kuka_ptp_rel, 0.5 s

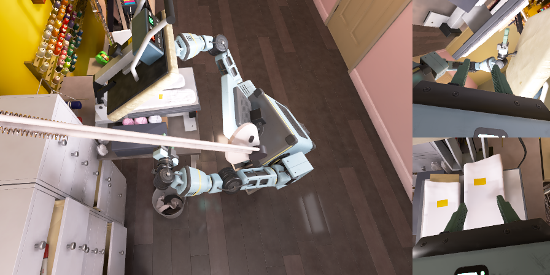R joints 36 130 21 85 117 -63 19, 611 -489 1007, 66 -8 -75, -13 -99 0, 62. L joints 144 -9 -30 20 -65 97 64, 631 -90 1018, -38 -90 -21, 50 -40 77, 45. Torso joints 133. Camera 727 413 1986, -24 -40 -88, -90 42 5

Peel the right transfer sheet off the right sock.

R: PTP_REL {A1 -1.45, A2 -0.53, A3 -0.41, A4 1.00, A5 -1.15, A6 2.14, A7 0.90}
L: PTP_REL {A1 -0.03, A2 0.05, A3 0.01, A4 0.03, A5 0.01, A6 0.02, A7 0.01}
